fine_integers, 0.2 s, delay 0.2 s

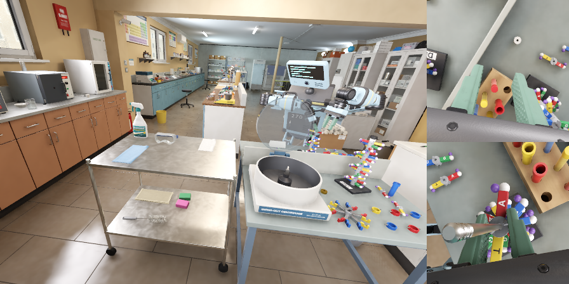R 412 135 217, -12 53 -84, 98 20 -1, 22. L 625 186 308, 18 -18 -97, -68 -73 1, 36. Base. Camera 1896 136 618, -79 -47 -40, -54 84 6
41212,13532,21704,-16840,-20489,-4818,2211,62489,18579,30834,28052,-11094,3658,3592,0,0,0

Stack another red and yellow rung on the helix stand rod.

41263,13541,18954,-16852,-20498,-4847,0,62483,18584,30835,28052,-11094,3658,3592,-6,-8,-4
